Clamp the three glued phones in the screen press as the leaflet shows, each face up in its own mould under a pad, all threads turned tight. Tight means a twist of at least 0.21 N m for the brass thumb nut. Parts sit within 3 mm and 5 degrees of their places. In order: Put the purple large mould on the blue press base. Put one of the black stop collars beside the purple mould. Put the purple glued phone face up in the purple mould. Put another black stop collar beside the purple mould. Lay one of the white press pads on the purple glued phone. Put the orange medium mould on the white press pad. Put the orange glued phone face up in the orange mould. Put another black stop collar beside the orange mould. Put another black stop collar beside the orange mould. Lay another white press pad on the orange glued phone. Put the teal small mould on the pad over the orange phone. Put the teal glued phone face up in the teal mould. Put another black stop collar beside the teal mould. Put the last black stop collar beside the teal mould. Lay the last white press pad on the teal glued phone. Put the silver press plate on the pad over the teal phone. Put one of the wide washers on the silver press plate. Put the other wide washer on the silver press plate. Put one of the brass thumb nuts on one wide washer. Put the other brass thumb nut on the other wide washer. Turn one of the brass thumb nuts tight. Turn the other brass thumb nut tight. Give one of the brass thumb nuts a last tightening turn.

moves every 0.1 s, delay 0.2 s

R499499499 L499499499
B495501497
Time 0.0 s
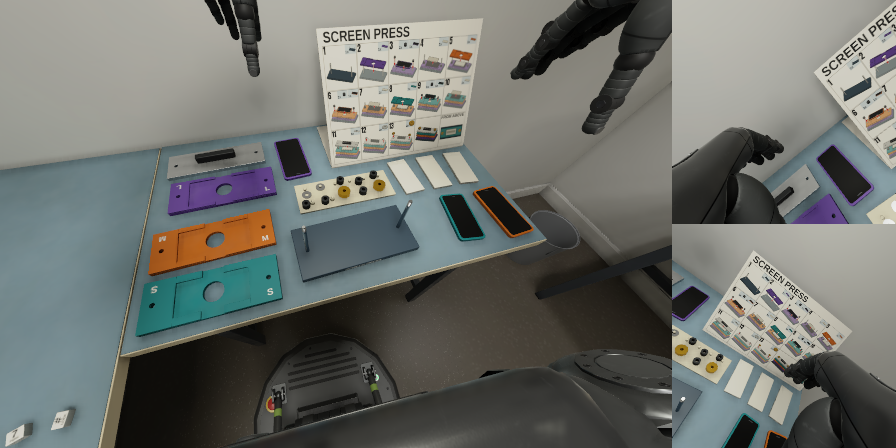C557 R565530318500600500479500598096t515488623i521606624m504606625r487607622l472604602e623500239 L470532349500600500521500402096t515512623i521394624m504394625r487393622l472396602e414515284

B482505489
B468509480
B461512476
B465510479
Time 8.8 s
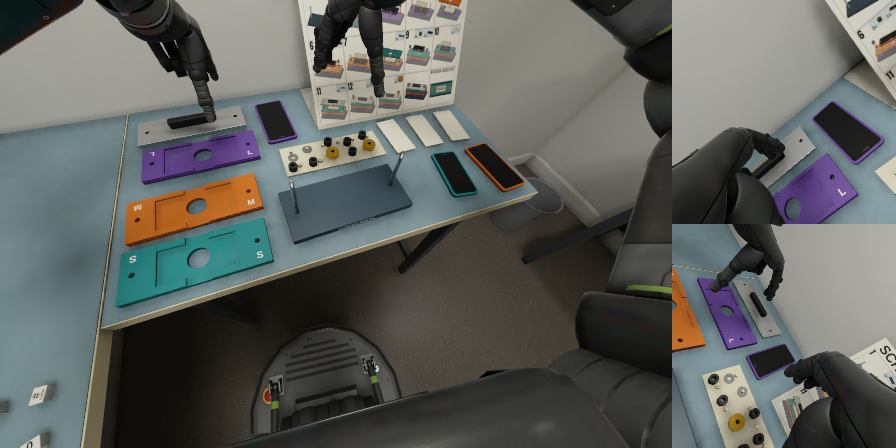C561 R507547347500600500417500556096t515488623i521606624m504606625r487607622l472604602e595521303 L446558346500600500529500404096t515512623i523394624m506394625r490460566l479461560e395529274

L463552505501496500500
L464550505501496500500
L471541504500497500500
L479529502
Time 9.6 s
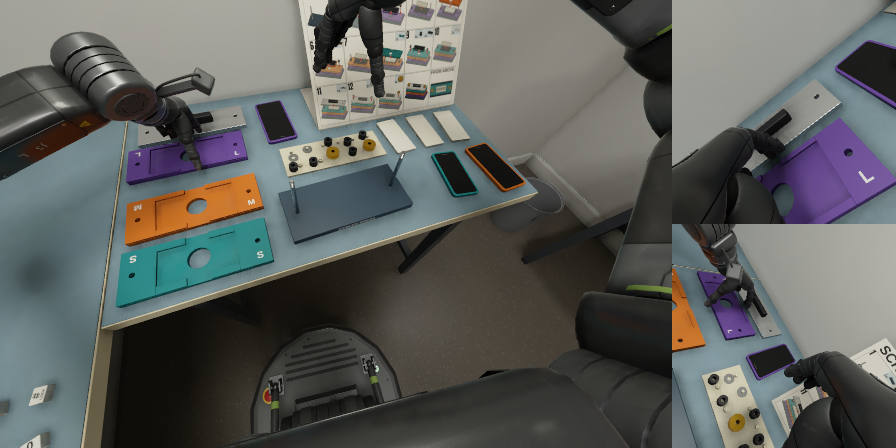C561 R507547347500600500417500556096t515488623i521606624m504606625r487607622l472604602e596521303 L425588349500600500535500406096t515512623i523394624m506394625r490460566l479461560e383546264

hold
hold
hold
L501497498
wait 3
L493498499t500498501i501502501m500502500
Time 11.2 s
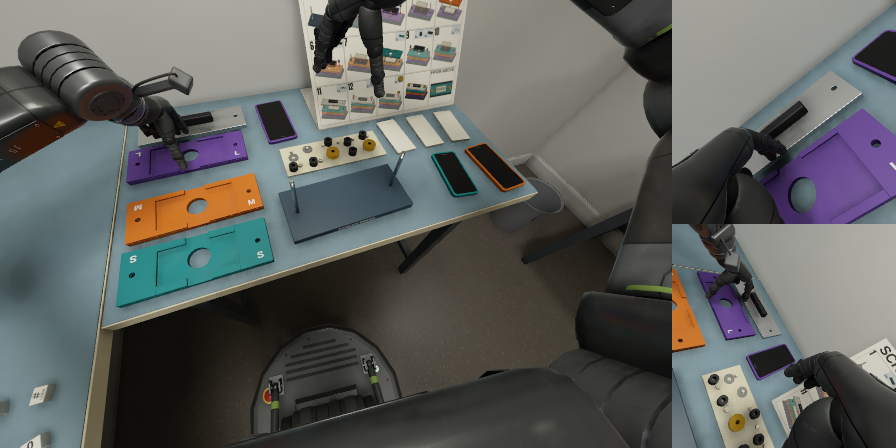C561 R507547347500600500417500556096t515488623i521606624m504606625r487607622l472604602e596521303 L418587348500600500535500406096t515510624i524397625m506396625r490460566l479461560e380546260

L502508499
L502514499
L502516499
L501514499
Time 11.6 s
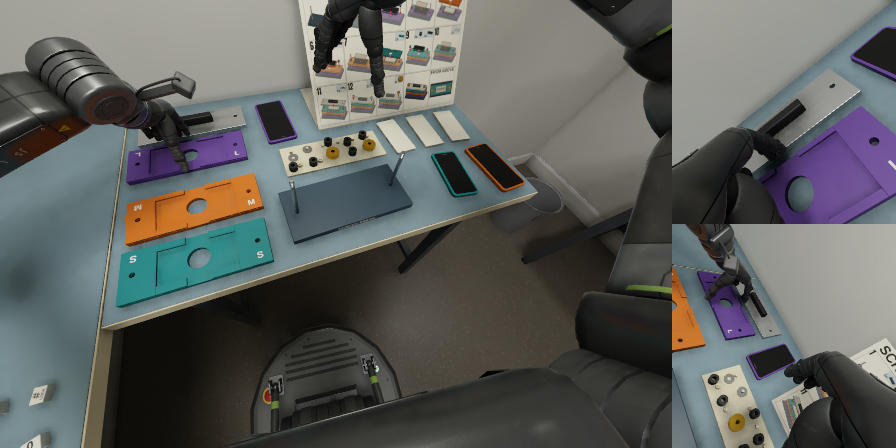C561 R507547347500600500417500556096t515488623i521606624m504606625r487607622l472604602e596521303 L418590348500600500535500406096t515510624i524397625m506396625r490460566l479461560e380547260

L500509499
L500504499
L500504499
hold
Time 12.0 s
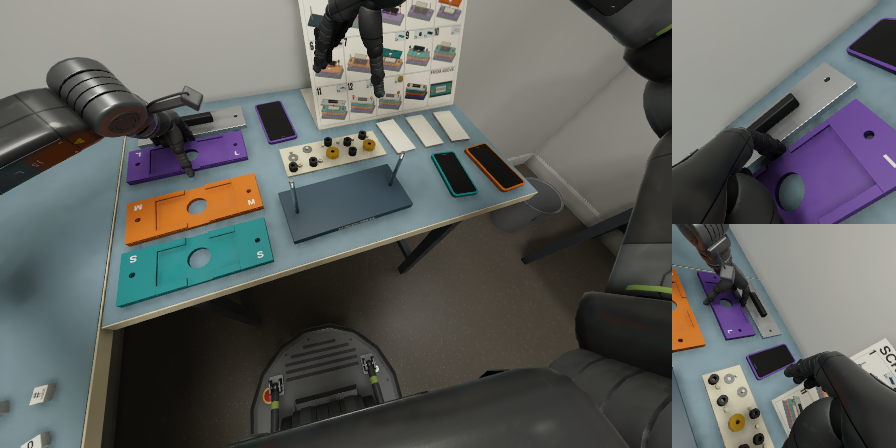C561 R507547347500600500417500556096t515488623i521606624m504606625r487607622l472604602e595521304 L418594348500600501535501406096t515510624i524397625m506397625r490460566l479461560e380549260

Lt500495501i500504501m500504501
Lt500493501i500506501m500506501
Lt500496501i500503501m500502501
Lt500487502i500505501m500507501r500500499l500500499
Lt500476503i500510502m500512501r500500497l501500497
Lt501469502i499514502m500516500
Lm500515501r500500497
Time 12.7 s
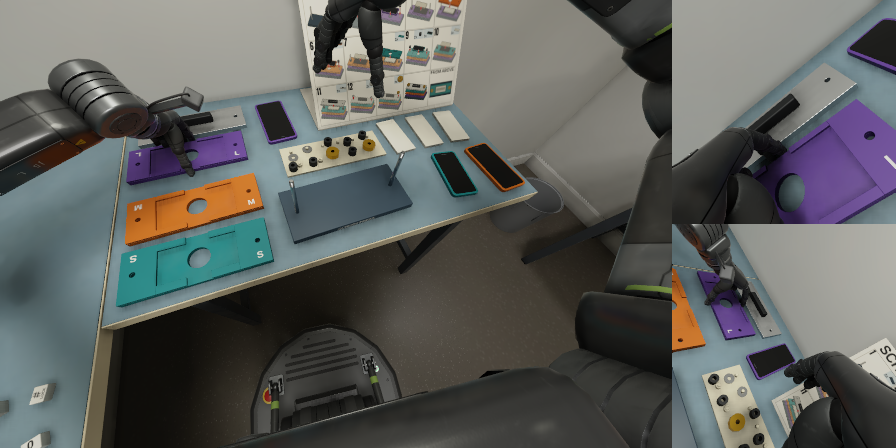C561 R506547348500600500417500556096t515488623i521606624m504606625r487607622l472604602e595521304 L418594349499600502535502406093t515507624i524400626m506398625r490460566l478461559e380549260

Li499515502r500500497l501500498
Lt501473501i499514502l500500498
Lt501474502r500500497l500500498
Lt501475502i499513502m500513501r500500497l500500498
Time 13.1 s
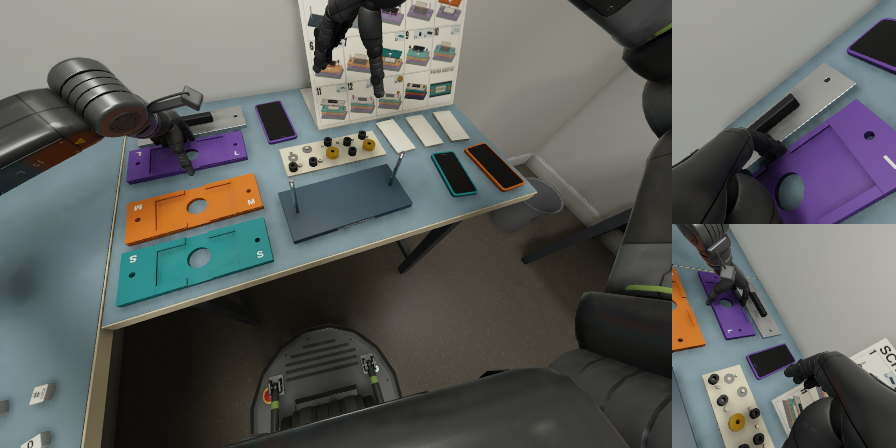C561 R506547348500600500417500556096t515488623i521606624m504606625r487607622l472604602e595521304 L418594349500600501535501406089t515504625i524401626m506400625r490460562l479461556e380549260

Ll500499498
R502499502 L500502498t501476502m500512501r500499498l500499498
R505499507 L500498498r500499498l500499498
R511499515 L501488498
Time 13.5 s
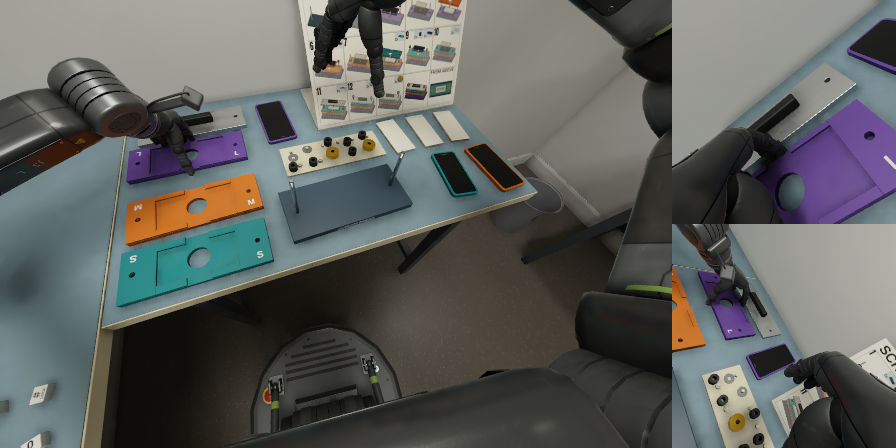C561 R506547348500600500417500556096t515488623i521606624m504606625r487607622l472604602e595521304 L418594349500600502535502406089t515504625i524401626m506400625r490460559l479460553e380549260

R518498525 L503474497t502475501m500513500r499499499l500499499
R524498533 L514464493
R527498536 L532464486
R524500532 L548470480r500498499
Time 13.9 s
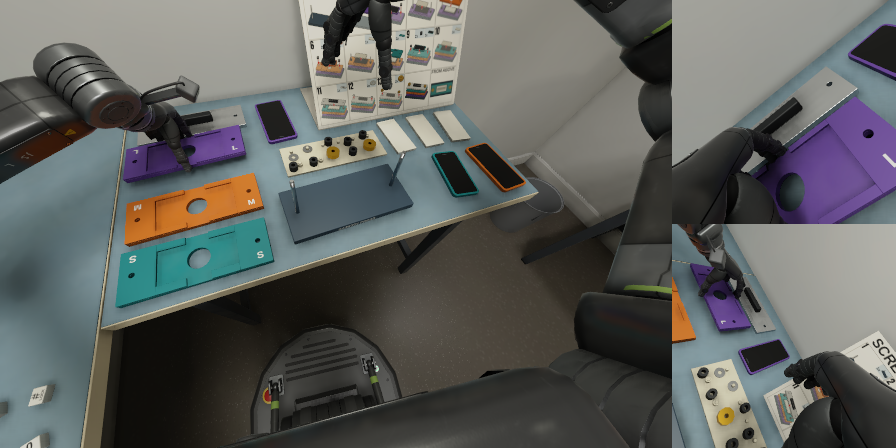C561 R511547354500600500417500556096t515488623i521606624m504606625r487607622l472604602e596522303 L419588348500600501535501406088t515504625i524401626m506401625r490459557l478459552e380547260

R517500523 L555473479
R510499513 L556475478499499500500t500476502m500511500
R504499505 L555475477t500477502i499512502
L555475476
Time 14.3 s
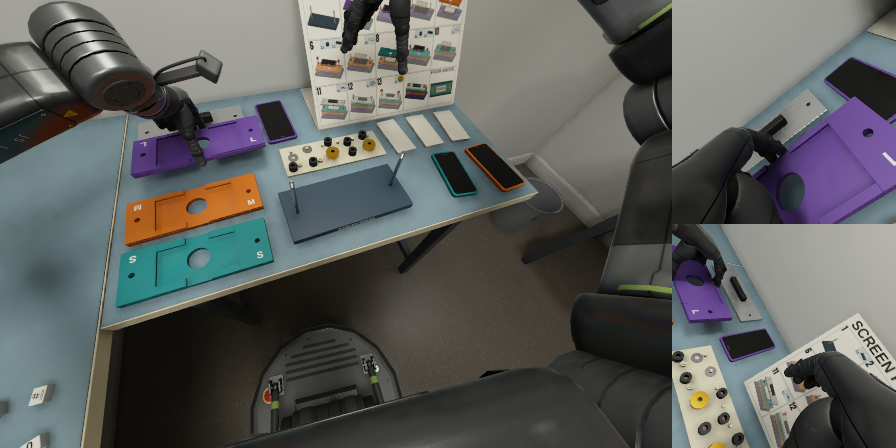C561 R519547366499600500417500556096t515488623i521606624m504606625r487607622l472604602e595524305 L436578341500600501535501406088t516504625i523401626m506401625r490457556l478459551e384542265

L555475477t499478502m500510500
L555475478t499477502e534479525
L554476478e535466520
R500499499e499497500 L554475477e537453514
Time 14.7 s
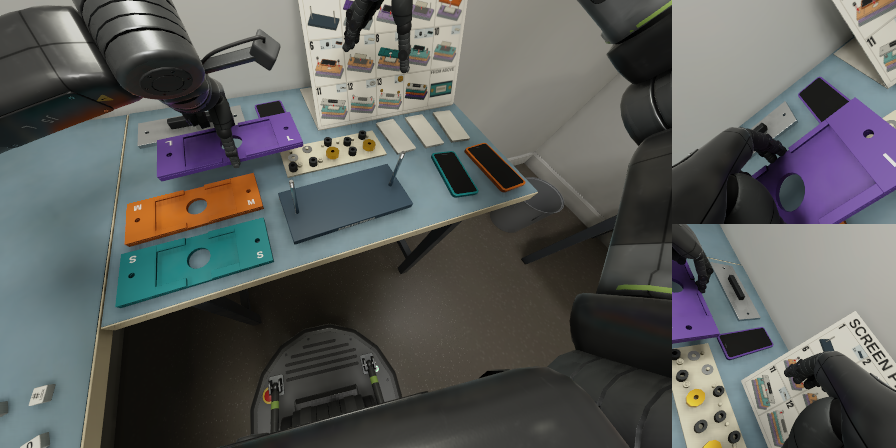C561 R519547366500600500417500556096t515488623i521606624m504606625r487607622l472604602e595525305 L457569333500600500536500407089t515505625i523401626m506401625r490457556l478459551e394536274

L554475476e542445509
Re499497500 L555474476t501476502m500511500e545447506
L555475477e549455504
L554482478e550462502
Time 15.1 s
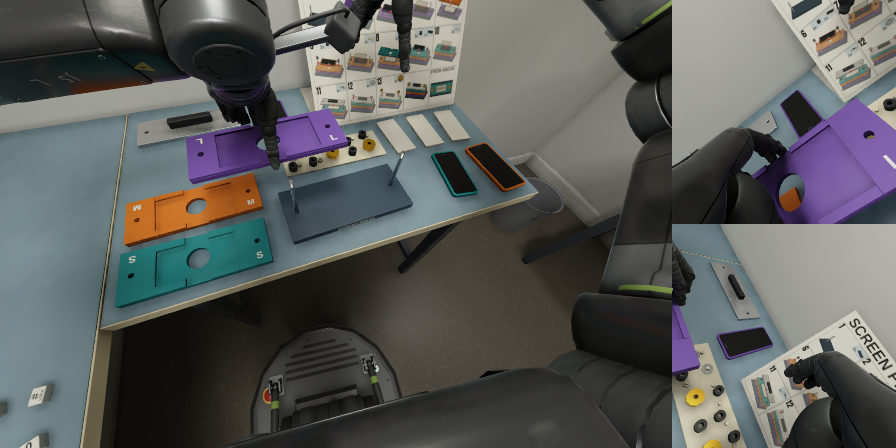C561 R519547366500600500417500556096t515488623i521606624m504606625r487607622l472604602e595524305 L477560325500600500536500407089t515505625i523401626m506401625r490457556l478459551e407521280

L550496479500499500500e546473502
L539508483e538485503
L522518489
L507517495
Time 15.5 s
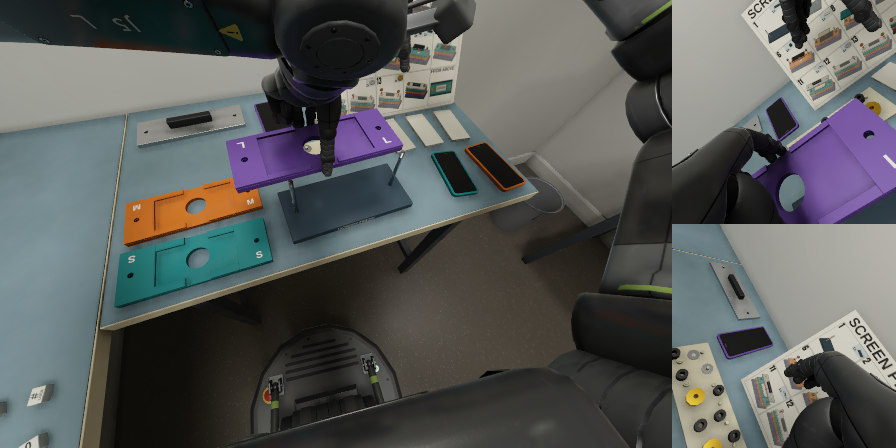C561 R519547366499600500417500556096t515488623i521606624m504606625r487607622l472604602e594524305 L497556317499600500537500407089t515505625i523401626m506401625r490457556l478459551e425505281

L500510499
hold
hold
hold
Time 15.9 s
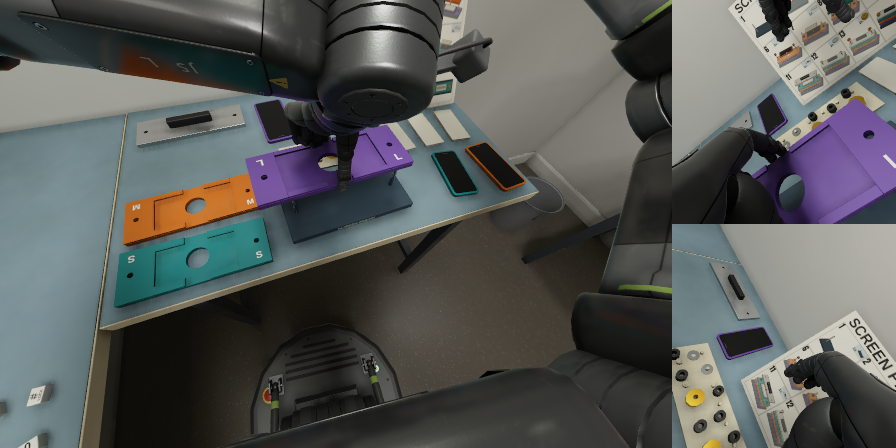C561 R519547366500600500417500556096t515488623i521606624m504606625r487607622l472604602e594523305 L501562315500600500537500407089t515505625i523401626m506401625r490457556l478459551e431505283

hold
hold
R498498498 L498498499
L497498499
hold
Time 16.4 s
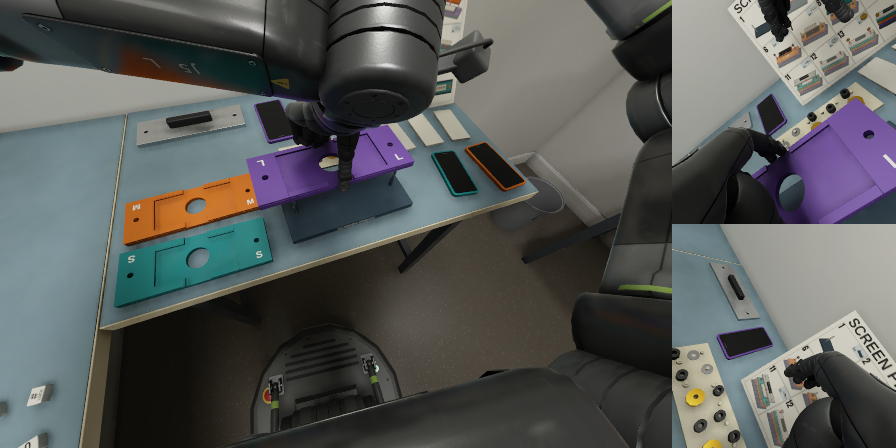C561 R519547366499600500417500556096t515488623i521606624m504606625r487607622l472604602e594524305 L501562315500600500537500407089t515505625i523401626m506401625r490457556l478459551e431506283

R499498498
hold
hold
L508500501
L516501504501500501500
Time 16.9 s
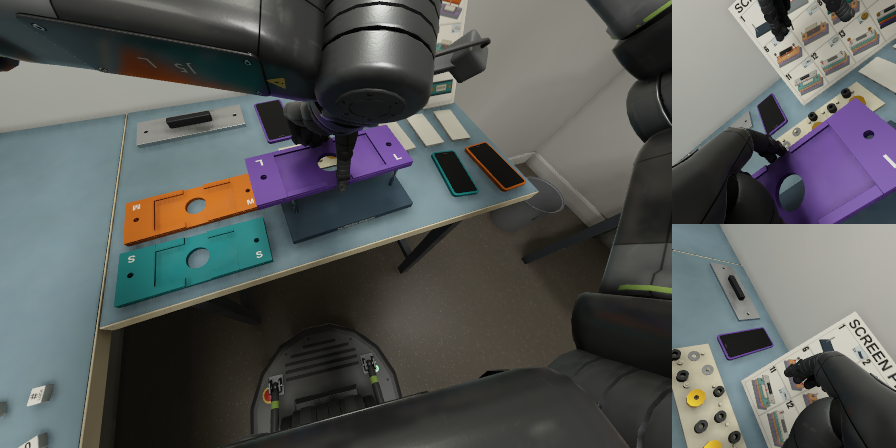C561 R519546366499600500417500556096t515488623i521606624m504606625r487607622l472604602e594523305 L500562316500600500537500407089t515505625i523401626m506401625r490457556l478459551e431506283

L522503507
L520502507
L514503505501499501500
L507503502
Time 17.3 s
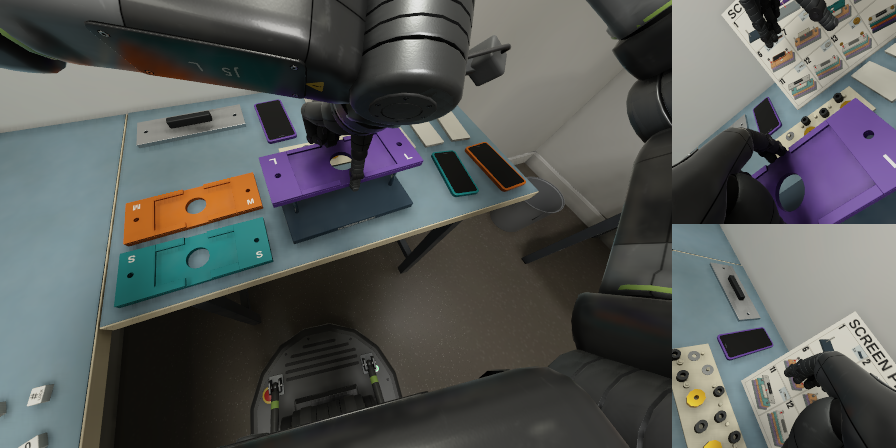C561 R519546366499600500417500556096t515488623i521606624m504606625r487607622l472604602e594523305 L506563318499600500537501407089t515505625i523401626m506401625r490457556l478459551e436506284

L502504500501500500500
L500504499
L499504498
L499503499
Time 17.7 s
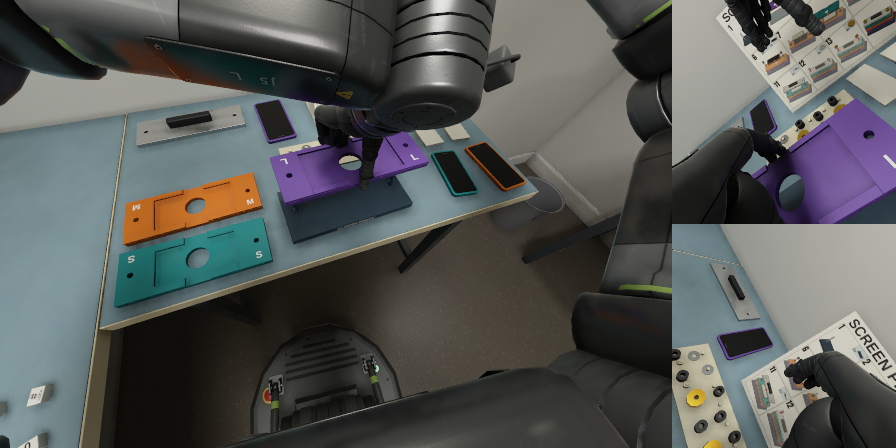C561 R519546366499600500417500556096t515488623i521606624m504606625r487607622l472604602e594523305 L509565319498600501537502407089t515505625i523401626m506401625r490457556l478459551e441507285

hold
hold
hold
L499507498i500513502
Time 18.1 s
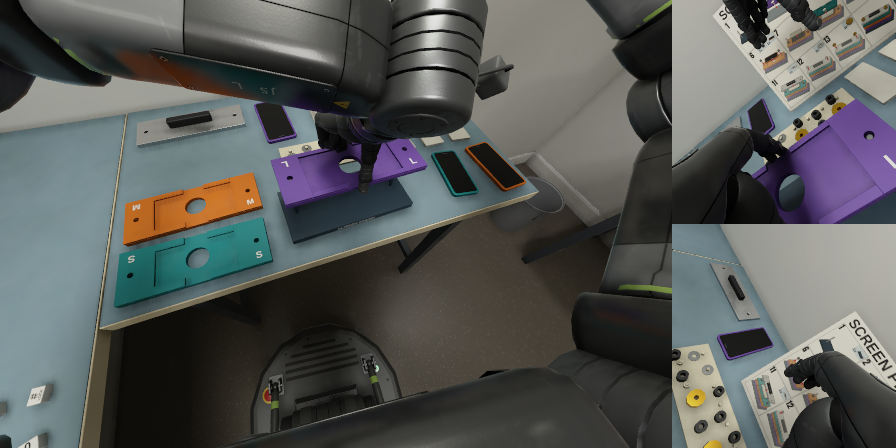C561 R519546366499600500417500556096t515488623i521606624m504606625r487607622l472604602e594523305 L509566319498600501537502407089t515505625i523401626m506401625r490457556l478459551e441508286

L499517498
L499528499e502524512
L500533499e501534514
L500537499e500542515
